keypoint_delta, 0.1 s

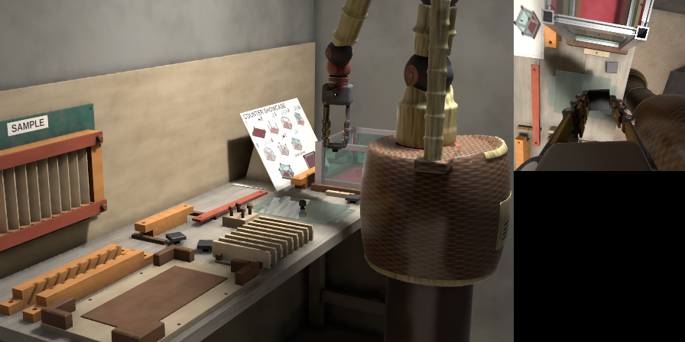R 247 485 2292, -2 100 -1, 94 2 -33, 43. Base. Camera 1556, 0 25 97, 100 1 0

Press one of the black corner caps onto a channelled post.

R535491544513501501494500504 B500500500
